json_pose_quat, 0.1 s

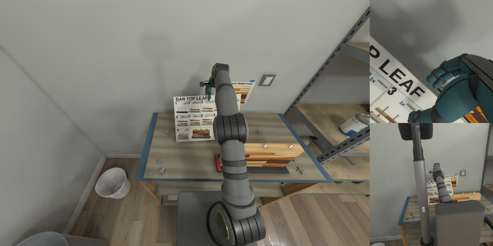R 652 17 276, -7 0 -100, 100 3 -7, 49, tips 13 8 104, 18 70 105, 3 70 105. Base. Head 0 47. Camera 20 159 714, 68 0 -73, 0 -100 0
{"arm": {"position": [0.652, 0.017, 0.276], "rotation": [0.025, -0.697, -0.716, 0.026], "gripper": 0.049, "thumb": [0.013, 0.008, 0.104], "index": [0.018, 0.070, 0.105], "middle": [0.003, 0.070, 0.105]}, "base": [0.000, 0.000, 0.000], "head": [0.000, 0.819]}

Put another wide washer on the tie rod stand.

{"arm": {"position": [0.655, 0.016, 0.305], "rotation": [-0.002, -0.697, -0.717, 0.001], "thumb": [0.013, 0.009, 0.104], "index": [0.018, 0.071, 0.105]}}
